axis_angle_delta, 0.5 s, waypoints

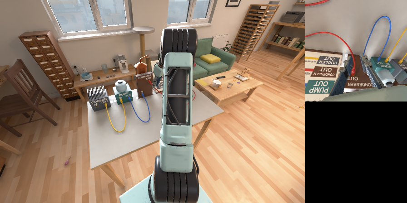R 589 -300 203, 28 9 -96, -32 95 -1, 29. Base. Camera -10 92 704, 62 -38 -69, -52 -85 0

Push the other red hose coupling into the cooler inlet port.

position: -9.4 0.0 -3.4; rotation: 0.01 0.01 1.00 33.2
